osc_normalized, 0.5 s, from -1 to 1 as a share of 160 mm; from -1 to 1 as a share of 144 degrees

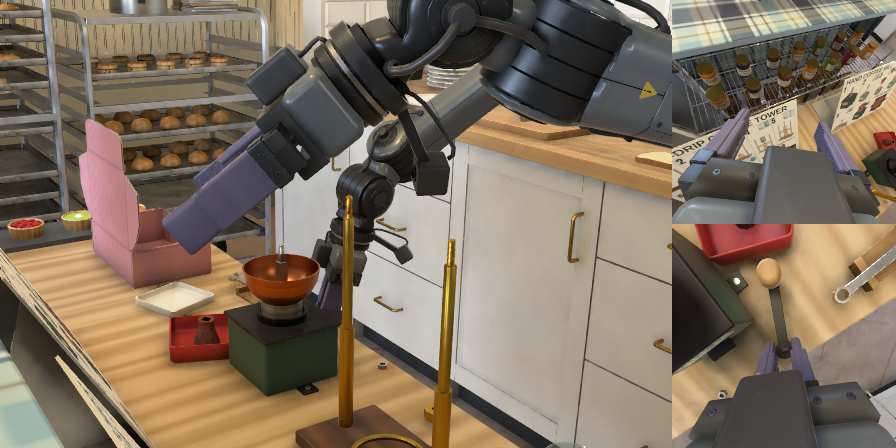R 257 -458 34, 28 -2 -96, -5 -100 1, 22. L 454 159 404, 75 -16 -64, -21 -98 0, 94. Base. Camera 469 706 564, -18 -93 -31, -98 19 1

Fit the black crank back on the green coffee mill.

[0.098, 0.107, 0.663, -0.001, -0.006, -0.183, 1.00, 0.000, 0.000, 0.000, 0.000, 0.000, 0.000, -1.00, 0.000, 0.000, 0.000]
